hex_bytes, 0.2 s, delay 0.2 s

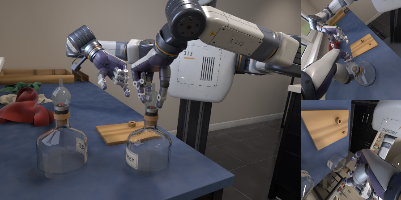R -95 146 670, 29 49 -82, 81 34 49, 44, tips 15 6 124, 15 87 126, 6 43 74, -10 40 66, -21 39 60. L 15 140 554, 0 100 0, 58 0 -82, 35, tips 18 -21 124, 23 -71 125, 6 -70 124, -10 -42 56, -22 -42 51. Base. Camera 1126, 2 25 97, 100 -7 0

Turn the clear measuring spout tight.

8008008008008008008988008008008008008008008008008008008008008008007FE8047F9800800800CB1800800800800800800800800800800800800800800800800800800
